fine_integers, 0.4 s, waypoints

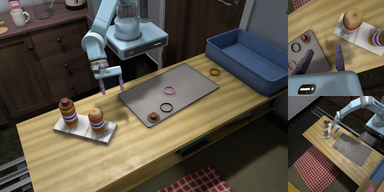R 550 -357 145, 61 -15 -78, -23 -97 0, 62. Base. Camera 1245 -585 775, -64 37 -68, 51 86 -2
54968,-35674,14499,28715,-3379,10073,6230,0,0,0

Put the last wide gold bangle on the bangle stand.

54841,-21293,12557,29707,415,10437,6230,1,-22,-1
